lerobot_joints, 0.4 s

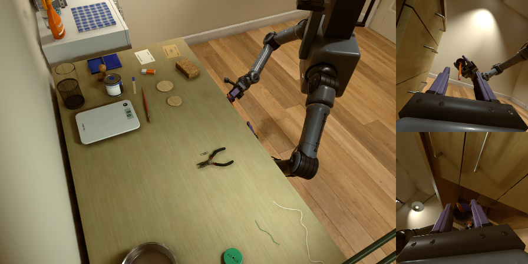R joints 39 38 -90 102 25 24 -72, 428 62 499, 30 92 26, 55 6 -83, 43. L joints 18 66 -90 101 63 51 -106, 341 221 460, 46 -81 37, -89 -44 16, 56. Torso joints 23. Base. Camera 370 1296 1611, 12 -65 -75, -98 -18 0
{"right_j1.pos": 39.4, "right_j2.pos": 38.4, "right_j3.pos": -89.5, "right_j4.pos": 102.2, "right_j5.pos": 25.2, "right_j6.pos": 24.4, "right_j7.pos": -72.1, "right_grip.pos": 46, "left_j1.pos": 18.1, "left_j2.pos": 66.2, "left_j3.pos": -90.1, "left_j4.pos": 100.8, "left_j5.pos": 62.8, "left_j6.pos": 51.3, "left_j7.pos": -105.6, "left_grip.pos": 59, "t1.pos": 22.7, "forward.pos": 0.0, "left.pos": 0.0, "turn_left.pos": 0.0}

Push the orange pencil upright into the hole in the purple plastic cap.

{"right_j1.pos": 43.7, "right_j2.pos": 40.6, "right_j3.pos": -91.3, "right_j4.pos": 105.9, "right_j5.pos": 20.9, "right_j6.pos": 19.0, "right_j7.pos": -76.8, "right_grip.pos": 39, "left_j1.pos": 18.7, "left_j2.pos": 67.9, "left_j3.pos": -92.3, "left_j4.pos": 100.7, "left_j5.pos": 66.6, "left_j6.pos": 52.2, "left_j7.pos": -103.1, "left_grip.pos": 59, "t1.pos": 21.2, "forward.pos": -0.1, "left.pos": 0.0, "turn_left.pos": 0.0}
